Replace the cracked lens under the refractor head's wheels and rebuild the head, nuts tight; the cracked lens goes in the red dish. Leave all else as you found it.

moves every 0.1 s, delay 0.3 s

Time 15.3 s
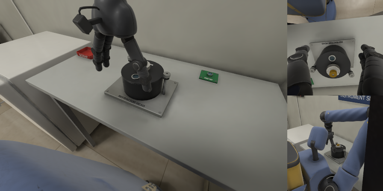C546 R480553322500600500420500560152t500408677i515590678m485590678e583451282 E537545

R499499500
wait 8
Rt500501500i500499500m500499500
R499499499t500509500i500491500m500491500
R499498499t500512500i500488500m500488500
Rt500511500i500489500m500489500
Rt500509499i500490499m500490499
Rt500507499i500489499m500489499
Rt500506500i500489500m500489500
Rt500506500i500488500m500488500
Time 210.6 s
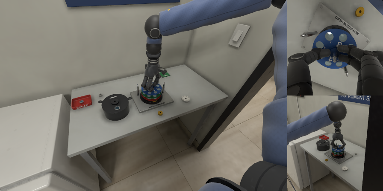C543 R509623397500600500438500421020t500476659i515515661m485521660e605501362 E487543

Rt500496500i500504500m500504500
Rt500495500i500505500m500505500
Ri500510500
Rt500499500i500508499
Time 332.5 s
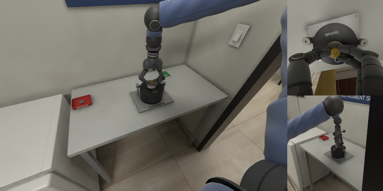C543 R508614397500600500600500491017t500477658i515517660m485517660e603493358 E487543

R498498500500546500500
R499498500501548500500e503507502
R499498500500549500500
R499498500500550500500e502510504
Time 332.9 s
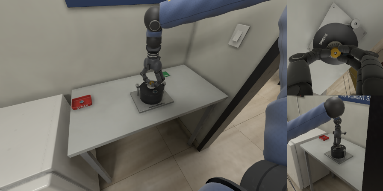C543 R509614397500600500564500423017t500478658i515517660m485516660e604495359 E487543

R499498500500549499500
R499498500501549499500e503510504
R499498500501549500500
R499498499501548500500e504509503
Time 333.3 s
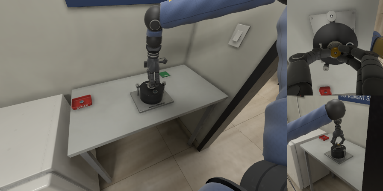C543 R509614397500600499495499400017t500478658i515517660m485516660e605498360 E487543

R499498499500544500500e500501500
R499498499500536500500e497491497
R499498499500530500500
R499498499500528499500e500500500
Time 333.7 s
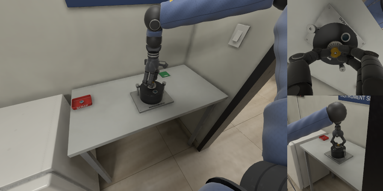C543 R509614397500600500434500425017t500477658i515517660m485516660e606500361 E487543

R499498499500525500500
R499498500501518500500
R499498501501512500500
R499499499500495500500
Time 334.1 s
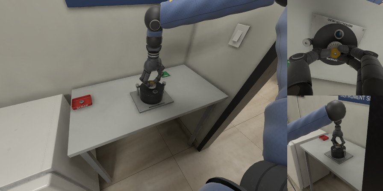C543 R509614397500600500412499452016t500477658i515514660m485518660e606499360 E487543

hold
hold
hold
hold
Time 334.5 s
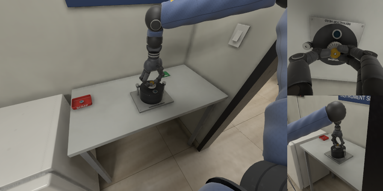C543 R509614397499600500412499453016t500477658i515514660m485518660e607500360 E487543

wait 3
Ri500489494m500484492
Rt500510495i500493497m500490496
Rt500502499i500499499m500498499
R499495499500499499500t500499500i500501500m500501500
R499487499t500498500i500502500m500502500
R502476499500495499500t500497499i500503499m500503499
R507461496500484500500t500494499i500508497m500506498
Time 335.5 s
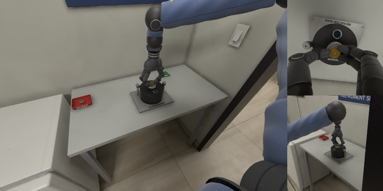C543 R509614397500600500412500453019t500476659i515515661m485519661e607499360 E487543

R515454492500474500500t500496500i500509497m500506498e517478479
R521457491500469500500t500499501i500508500m500505500e520479476
R523460492499469500500m500502500e520482476
R523462492499470500500t500501500i500501501e519484477
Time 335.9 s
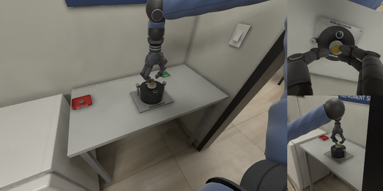C543 R514598395500600501428500431032t500471658i515525659m485526660e611493354 E487543

R520465492499473499500e515483478
R515472493500479499500e507479479
R509481495500486499500e502480482
R503490497e500489491
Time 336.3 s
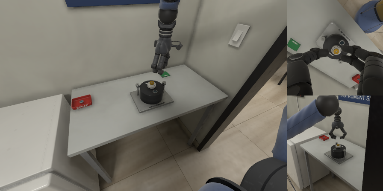C543 R523584392499600500460500408032t500472659i515527660m485527660e619484343 E487543

hold
R500500499
hold
hold
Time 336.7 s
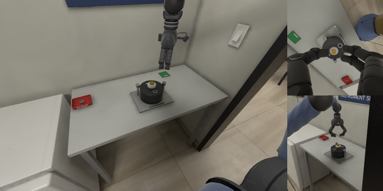C543 R525580392500600500472500404032t500472658i515527660m485527660e619478339 E487543

hold
hold
hold
hold
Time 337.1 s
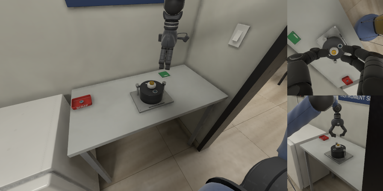C543 R525580391500600500472500404032t500472658i515527660m485527660e619478338 E487543

R499499499500499500500
hold
hold
hold
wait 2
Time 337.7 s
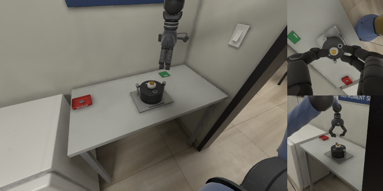C543 R525580391500600500472500404032t500472658i515527660m485527660e619478338 E487543

hold
hold
hold
hold
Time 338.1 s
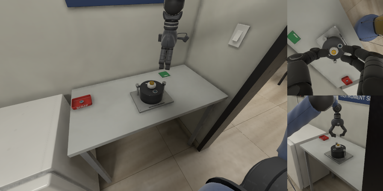C543 R525580391500600500472500404032t500472658i515527660m485527660e619478338 E487543

hold
hold
hold
hold
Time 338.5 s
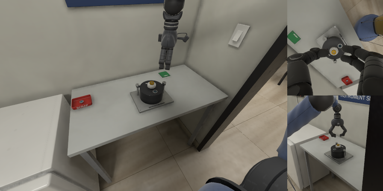C543 R525580391500600500472500404032t500472658i515527660m485527660e619478338 E487543

done
